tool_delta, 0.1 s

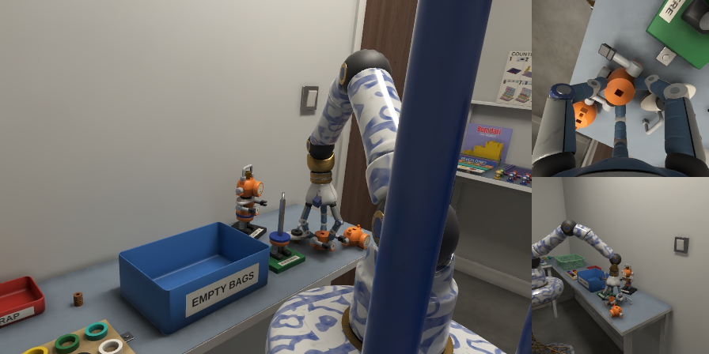R 188 452 1008, 11 99 -10, -70 15 70, 42, tips 0 -29 146, 26 15 145, -25 14 145. Base. Camera 1305, 2 28 96, 100 -6 0

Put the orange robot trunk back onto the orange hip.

R512497464500500500485t500509497i490493496m511494496 B500500500
